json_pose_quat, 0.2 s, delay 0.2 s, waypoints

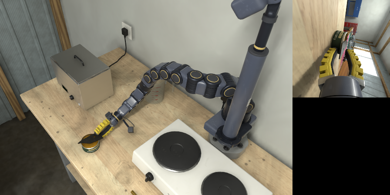R 384 395 941, -2 95 -30, -1 30 95, 23. Camera -291 710 1872, 54 -46 -71, -66 -75 -1
{"arm": {"position": [0.384, 0.395, 0.941], "rotation": [0.006, 0.009, -0.807, -0.591], "gripper": 0.023}}

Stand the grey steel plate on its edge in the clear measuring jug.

{"arm": {"rotation": [0.004, 0.008, -0.810, -0.587], "gripper": 0.000}}
